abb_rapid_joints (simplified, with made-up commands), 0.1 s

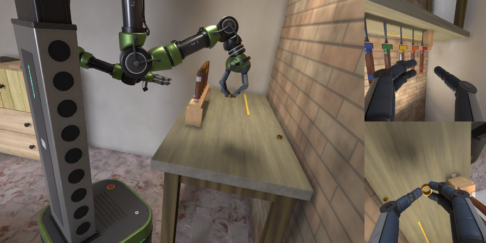R joints 30 -5 123 -22 -87 -147, 382 -439 959, -3 5 -100, -37 93 5, 9, tips 0 -13 143, 12 15 146, -12 12 145. L joints -43 -19 92 -92 -60 7, 482 42 900, 91 -38 -19, 40 92 4, 35, tips 0 27 146, 12 -26 146, -12 -25 147. Torso joints 698. Base. Camera -362 -863 1181, 68 61 -39, 69 -72 8
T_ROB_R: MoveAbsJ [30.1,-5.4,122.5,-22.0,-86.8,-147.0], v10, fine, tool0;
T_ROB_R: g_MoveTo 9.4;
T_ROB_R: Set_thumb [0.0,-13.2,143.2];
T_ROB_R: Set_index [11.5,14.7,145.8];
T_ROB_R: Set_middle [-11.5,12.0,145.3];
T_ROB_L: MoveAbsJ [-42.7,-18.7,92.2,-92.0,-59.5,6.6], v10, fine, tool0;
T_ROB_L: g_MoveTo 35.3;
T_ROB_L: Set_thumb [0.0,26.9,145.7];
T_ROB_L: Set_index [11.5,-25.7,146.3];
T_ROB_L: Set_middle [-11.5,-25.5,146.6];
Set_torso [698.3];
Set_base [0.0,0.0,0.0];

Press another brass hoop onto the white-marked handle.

T_ROB_R: MoveAbsJ [22.5,-4.9,130.9,-21.5,-95.4,-150.0], v400, fine, tool0;
T_ROB_R: g_MoveTo 0.0;
T_ROB_R: Set_thumb [0.0,9.7,131.4];
T_ROB_R: Set_index [11.5,-7.2,135.8];
T_ROB_R: Set_middle [-11.5,-5.6,137.5];
T_ROB_L: g_MoveTo 35.4;
T_ROB_L: Set_thumb [0.0,26.8,145.8];
T_ROB_L: Set_index [11.5,-25.2,146.5];
T_ROB_L: Set_middle [-11.5,-25.0,146.5];
Set_base [-0.1,0.1,0.0];
